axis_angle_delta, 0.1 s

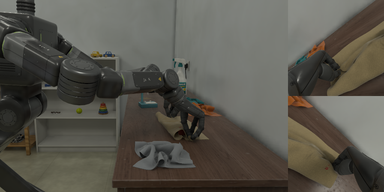R 638 -169 820, 0 0 -100, 99 12 0, 0, tips 14 40 125, 19 48 125, 1 49 126, -13 47 122, -28 49 110. L 609 71 819, 0 0 -100, -99 -12 0, 0, tips 15 -34 125, 21 -48 125, 5 -49 126, -13 -47 122, -27 -49 109. Base. Camera 429 -964 1108, 5 98 -18, 100 -4 1

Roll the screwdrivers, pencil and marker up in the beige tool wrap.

right position: 0.0 0.0 -0.1; thumb: 0.5 2.9 -1.4; index: 0.1 -1.5 -0.7; middle: 0.3 -1.0 -0.6; little: 0.0 0.0 0.0
left position: 0.0 0.0 0.0; thumb: 0.2 -2.5 -1.0; index: -0.2 1.4 -0.6; middle: 0.0 0.8 -0.4; little: 0.0 0.0 0.0
